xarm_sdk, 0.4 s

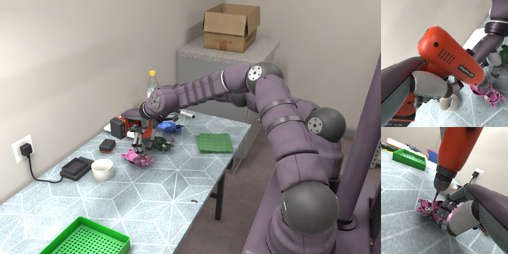R 736 -208 711, -6 40 -91, 43 84 34, 0, tips 15 35 139, 24 51 140, 5 50 141, -9 36 58, -23 35 52. L 721 -115 848, 25 11 -96, -93 30 -21, 0, tips 54 -50 127, 18 -22 86, 6 -25 71, -8 -23 66, -19 -21 73. Camera 85 770 1505, 35 -79 -50, -91 -42 2
right.set_servo_cartesian([735.5, -208.4, 710.9, 159.7, -12.9, 157.5])
right.set_gripper_position(0)
right.move_thumb(15.1, 35.2, 139.4)
right.move_index(24.2, 50.6, 140.4)
right.move_middle(5.3, 49.6, 140.6)
right.move_ring(-8.9, 36.1, 57.7)
right.move_little(-23.4, 35.3, 52.2)
left.set_servo_cartesian([721.0, -114.7, 848.2, -167.9, 10.0, -105.8])
left.set_gripper_position(0)
left.move_thumb(53.7, -50.1, 126.6)
left.move_index(18.2, -22.0, 86.0)
left.move_middle(5.7, -25.4, 71.5)
left.move_ring(-7.7, -22.7, 66.0)
left.move_little(-18.8, -21.1, 72.6)

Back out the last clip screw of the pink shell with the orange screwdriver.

right.set_servo_cartesian([734.6, -208.5, 706.1, 160.1, -12.9, 157.4])
right.move_thumb(17.0, 56.4, 131.3)
right.move_index(22.6, 41.4, 137.0)
right.move_middle(5.0, 34.6, 132.6)
right.move_ring(-8.9, 36.2, 57.6)
left.set_servo_cartesian([720.7, -115.1, 840.9, -168.0, 9.6, -105.9])
left.move_thumb(69.3, -53.7, 119.0)
left.move_index(18.0, -21.2, 84.4)
left.move_middle(4.9, -30.3, 69.1)
left.move_ring(-8.8, -26.7, 64.4)
left.move_little(-18.6, -20.9, 65.1)
